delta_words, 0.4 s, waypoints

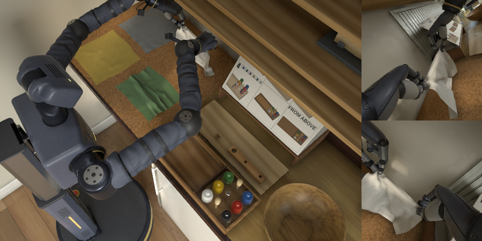R 108 1145 1018, 23 94 27, 60 -35 72, 0, tips 15 39 125, 24 51 126, 8 49 126, -10 43 56, -22 42 51. L -4 1155 1164, 39 92 -8, -90 40 18, 0, tips 20 -53 120, 22 -62 127, 5 -42 119, -10 -43 56, -22 -42 51. Base. Camera 1332, 0 87 50, 100 0 0

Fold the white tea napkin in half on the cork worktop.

R left 20 down 18 near 18 tipnear 3 tipleft 3t503524490i497487494m497490494r500500500l501499500 L left 21 down 18 near 16 cw 2 tipleft 1t499479487i497527489m499503498r500501500l500500500 B500500500
